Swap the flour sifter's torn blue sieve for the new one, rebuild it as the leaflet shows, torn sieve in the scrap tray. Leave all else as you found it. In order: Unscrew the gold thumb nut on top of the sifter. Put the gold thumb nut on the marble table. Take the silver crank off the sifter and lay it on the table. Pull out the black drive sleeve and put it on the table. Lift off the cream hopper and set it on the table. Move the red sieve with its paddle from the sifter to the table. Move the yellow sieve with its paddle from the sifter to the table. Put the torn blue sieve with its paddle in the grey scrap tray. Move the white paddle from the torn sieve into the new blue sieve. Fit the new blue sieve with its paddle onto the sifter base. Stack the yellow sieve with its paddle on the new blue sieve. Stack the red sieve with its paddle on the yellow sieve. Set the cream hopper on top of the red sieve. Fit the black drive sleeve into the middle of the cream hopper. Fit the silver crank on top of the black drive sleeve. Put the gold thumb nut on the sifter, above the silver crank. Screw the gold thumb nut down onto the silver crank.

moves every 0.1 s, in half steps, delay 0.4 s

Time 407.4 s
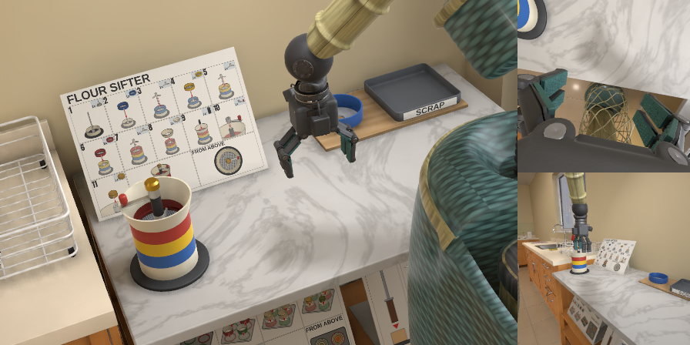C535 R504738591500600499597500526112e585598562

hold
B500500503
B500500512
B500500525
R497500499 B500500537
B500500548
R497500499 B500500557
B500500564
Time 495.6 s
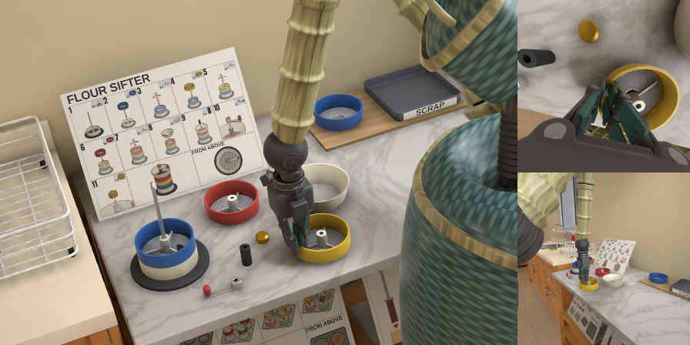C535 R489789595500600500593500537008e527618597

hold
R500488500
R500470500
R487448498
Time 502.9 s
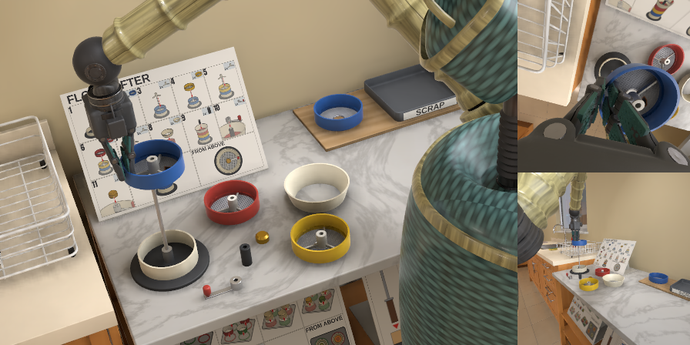C535 R413730596500600500593500537008e521621594

R579516573e563492542
R579518571e560496541
R579520573e560500541
R579520573e561502538
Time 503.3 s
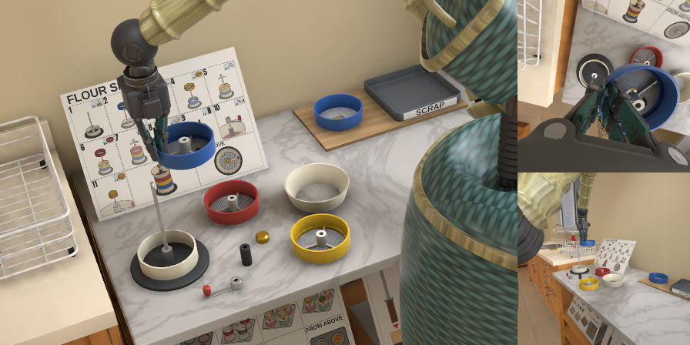C535 R430731612499600500593501537008e536617604

R579518571e561502537
R579520571e561506537
R579520571e561508537
R577520571e560510535
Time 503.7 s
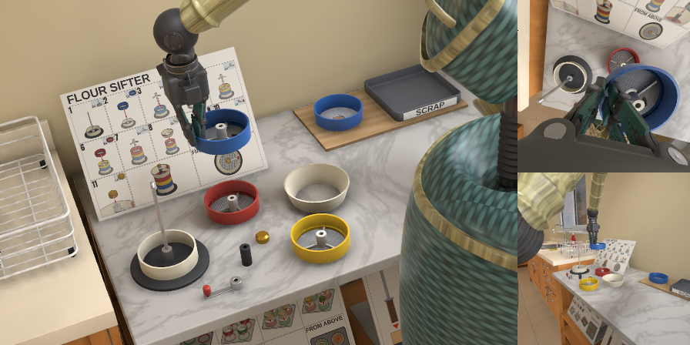C535 R447736628499600500593501537008e550617614

R577520571e561512532
R579520571e561514530
R579518571e563514530
R579518571e560516528
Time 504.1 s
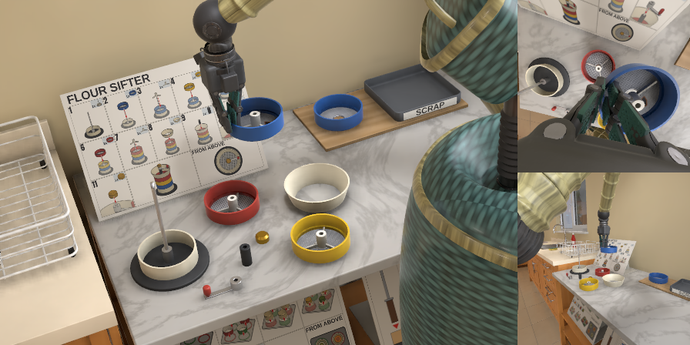C535 R465741643499600500593501537008e564619622

R579520571e559518526
R577520571e559520525
R577520571e558522523
R579520571e558524523
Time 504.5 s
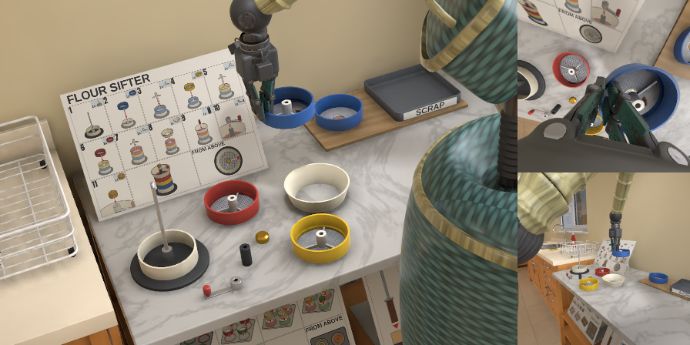C535 R482745659499600500593501537008e579623629

R578518569e558524521
R576518569e555526520
R577520571e553528518
R577520571e552528516
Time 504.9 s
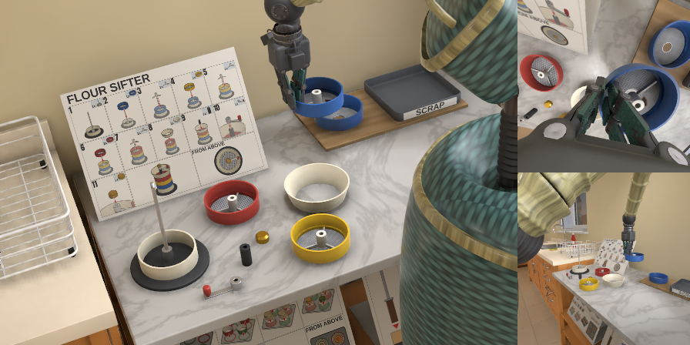C535 R499750675499600499593501537008e593628635

R579518571e552530516
R579518571e549532515
R577518571e544532513
R576520569e542534513
